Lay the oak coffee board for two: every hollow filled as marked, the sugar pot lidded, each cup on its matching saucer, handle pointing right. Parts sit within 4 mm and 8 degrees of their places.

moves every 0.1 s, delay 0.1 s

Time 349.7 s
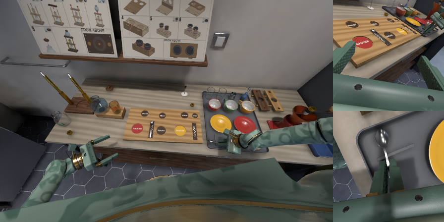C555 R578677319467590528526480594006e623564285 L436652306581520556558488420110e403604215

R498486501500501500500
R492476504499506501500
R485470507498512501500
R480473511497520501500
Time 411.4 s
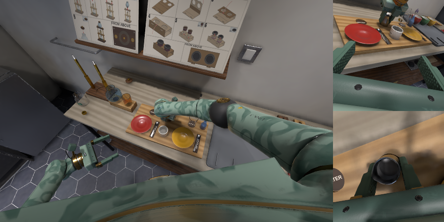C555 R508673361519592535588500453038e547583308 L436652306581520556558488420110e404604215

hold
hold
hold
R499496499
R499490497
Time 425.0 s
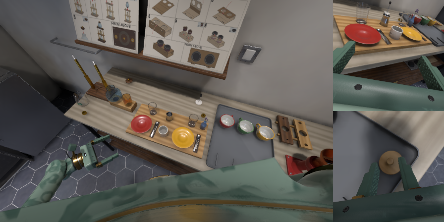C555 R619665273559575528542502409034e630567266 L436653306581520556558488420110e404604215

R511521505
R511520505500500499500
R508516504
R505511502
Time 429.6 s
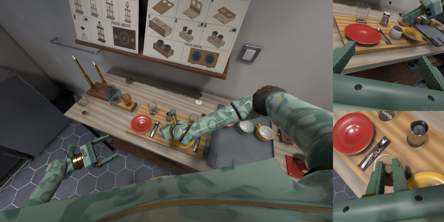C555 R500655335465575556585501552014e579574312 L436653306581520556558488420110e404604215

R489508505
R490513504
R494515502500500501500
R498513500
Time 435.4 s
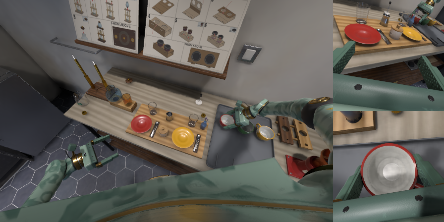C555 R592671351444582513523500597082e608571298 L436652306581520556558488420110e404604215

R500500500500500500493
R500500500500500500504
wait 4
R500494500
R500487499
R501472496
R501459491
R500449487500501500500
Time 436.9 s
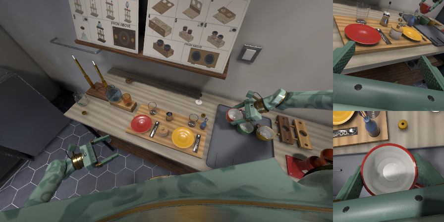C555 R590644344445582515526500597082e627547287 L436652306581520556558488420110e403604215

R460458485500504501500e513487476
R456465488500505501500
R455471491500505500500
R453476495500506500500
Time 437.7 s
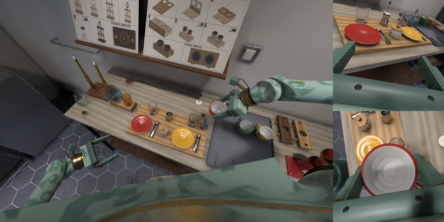C555 R556619338447582523539500592082e630539282 L436653306581520556558489420110e404604215

R464495511500507500500
R462497514500509500500
R457501516500511500500
R450507517500513500500
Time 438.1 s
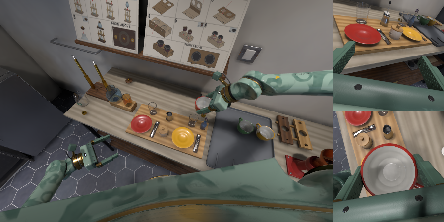C555 R540617343450582528549500587082e622539295 L436653306581520556558489420110e404604215

R447514516500515500500
R444522514501517500500
R446526510501518500500
R457523506500516501500
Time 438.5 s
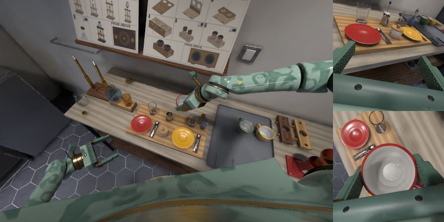C555 R518622350456582537565500576082e605549310 L436653306581520556558488420110e404604215

R469519503500513501500
R476517502500510500500e467511511
R475517500500510500500e451480523
R476517501500510499500e431452529
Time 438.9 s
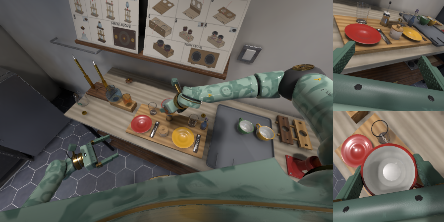C555 R501632352464581546580501561082e582556319 L436653306581520556558489420110e403604215

R479516504500510499500e432459520
R478518504500512499500e444489507
R469526500500515500500e448521497
R461534498500517500500e444537489
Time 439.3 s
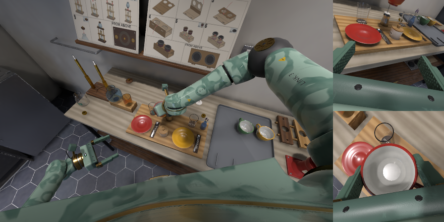C555 R491641353472582550588501548082e557550324 L436653306581520556558488420110e404604215

R459533498500516500500e447537484
R465528497500512500500e457532482
R477518497500508500500e472522485
R489510497500505501500e484513490
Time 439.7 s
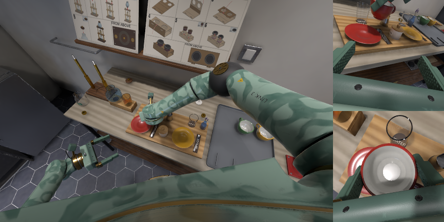C555 R475653352483582555596500530082e539563317 L436652306581520556558488420110e404604215

R497505498
hold
hold
hold
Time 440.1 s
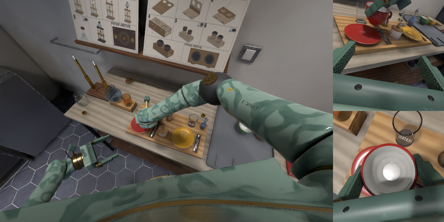C555 R473656352484582556596501527082e537564316 L436653306581520556558488420110e404604215

R495500499
R489501499
R481505499
R476510499
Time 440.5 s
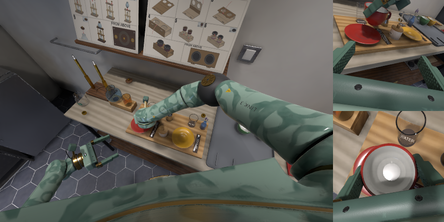C555 R470657352484582555596501527082e533567313 L436653306581520556558488420110e404604215

R479514498
R486516498500500500500
R493516499
R497514500
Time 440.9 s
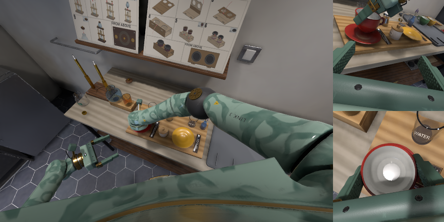C555 R463662352484582555596501526082e527572307 L436653306581520556558488420110e404604215

R499510500
R500506499
hold
hold
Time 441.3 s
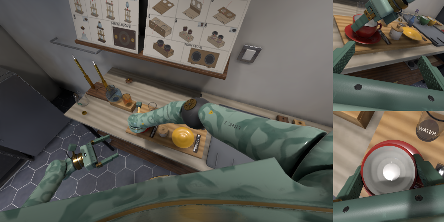C555 R462667352484582555596501526082e524576303 L436653306581520556558488420110e404604215

hold
R500500500500500500516
hold
hold
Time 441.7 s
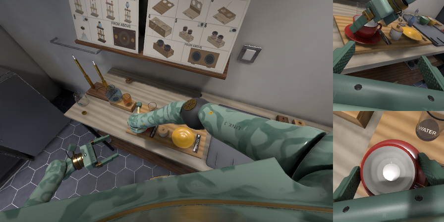C555 R462667352484582555596501527098e524577303 L436653306581520556558488420110e404604215

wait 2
R501495498
R502489495
R503475491499503500500
R506464488497506501504
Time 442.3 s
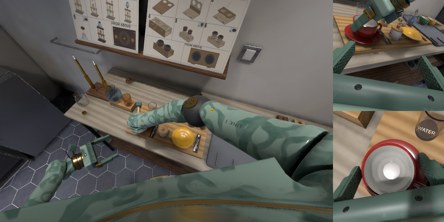C555 R462665351484582555596501527098e525575305 L436653306581520556558488420110e404604215

R521462487496510503500
R538468488494515504500e533466529
R552478490493519504500
R560485491492522504500
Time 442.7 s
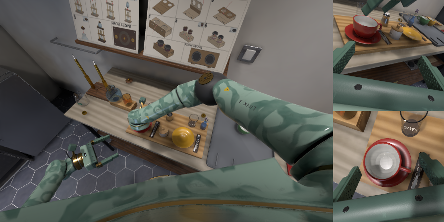C555 R470651346488584553599506513102e535562316 L436653306581520556558488420110e404604215

R564490492492524505500
R565493493492525505500
R564495495493526504500
R563496497493526504500e550492501
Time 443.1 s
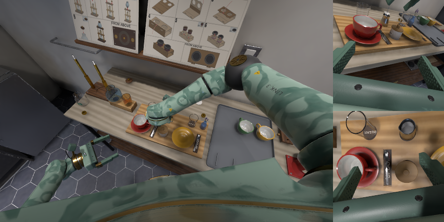C555 R495645342497589546597513480102e556556322 L436652306581520556558488420110e404604215

R563497498493527504500
R563497500493528503500
R563497501493527503500
R562497502494527503500
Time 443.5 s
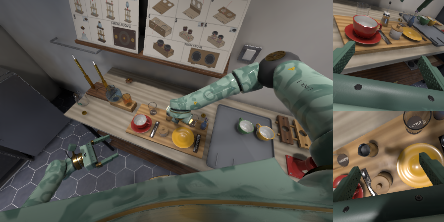C555 R521644342508593536581515444102e577553321 L436652306581520556558488420110e404604215

R563498502495527502500e547494483
R562499502495527501500e542493482
R562498504495526501500e539493480
R562499504496526501500e537494478
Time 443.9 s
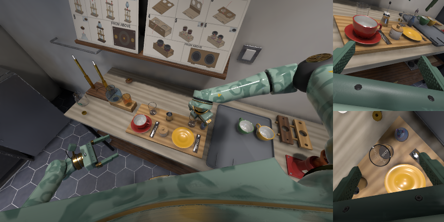C555 R547643343516596524553512416102e597551314 L436652306581520556558488420110e404604215

R563500503496525500500
R565502501496525500500
R564503499497524500500
R566505496497524499500
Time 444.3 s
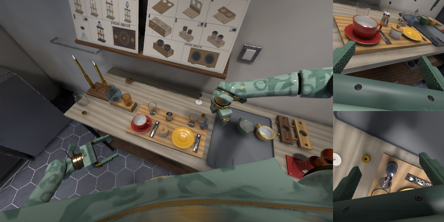C555 R573643344521597511520507402102e611549305 L436652306581520556558488420110e403604215

R565507494497522499500
R565509492498521499500e518498479
R565510490498519498500e514497483
R565512488498518498500
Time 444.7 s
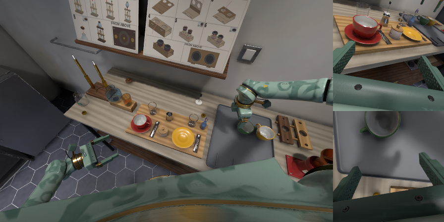C555 R604646341524597499483503401102e622549293 L436653306581520556558488420110e404604215

R564514486498517498500
R561515485499516498500
R555514485499513498500
R547513486499510498500
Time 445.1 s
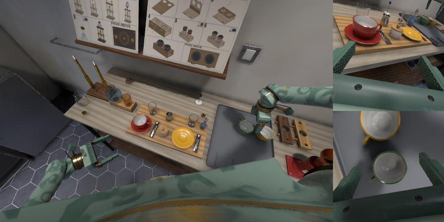C555 R628652336525597491462501407102e625550289 L436653306581520556558488420110e403604215

R533509490500506499500
R520506493500503499500
R509502497
R502501499
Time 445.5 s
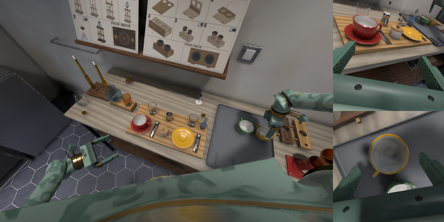C555 R643656331525596487453501412102e625553287 L436653306581520556558488420110e403604215

hold
hold
R501505499
R502512498501501500500
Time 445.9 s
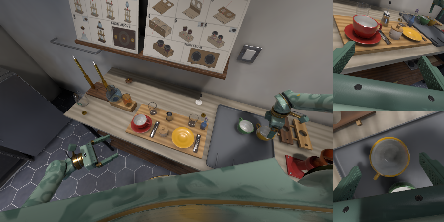C555 R643656331525596487453501412102e626553287 L436653306581520556558488420110e404604215

R503521498
R505526498
R504525498
R503521498
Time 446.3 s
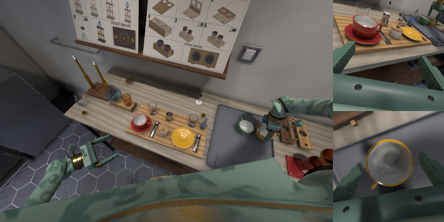C555 R645666330525596488452501412102e622558289 L436653306581520556558488420110e404604215

R502514498
R502508499
R501503499
R500501500
